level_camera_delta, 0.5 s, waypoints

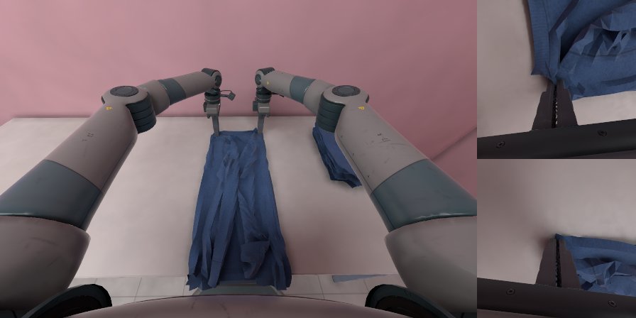R 109 526 642, 0 100 -10, 0 -10 -100, 3. L -110 526 634, 0 100 -10, 0 -10 -100, 3. Base. Head 0 49. Camera 1342, 0 75 66, 100 0 0

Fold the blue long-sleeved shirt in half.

R501445469514500500497 L499445471514500500497 B500500500
